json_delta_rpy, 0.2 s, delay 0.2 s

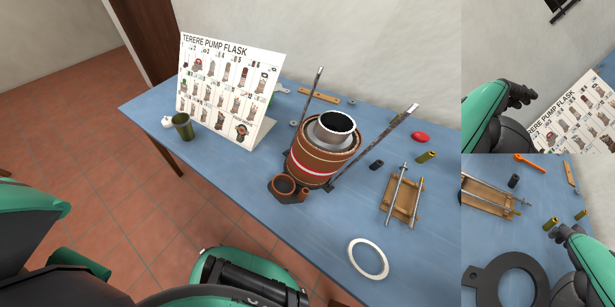R 475 -538 70, -1 0 -100, 69 72 -1, 96, tips 15 -36 106, 21 130 107, 4 131 108, -12 131 105, -31 125 83. L 431 370 471, 30 -21 -93, -76 54 -36, 96, tips 15 12 123, 21 -106 124, 4 -106 125, -13 -107 122, -28 -104 102. Base. Head 19 41. Camera 179 27 449, 53 24 -81, 31 -95 -8

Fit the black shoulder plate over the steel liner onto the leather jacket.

{"right": {"position": {"x": -0.2, "y": -0.2, "z": -1.0}}}
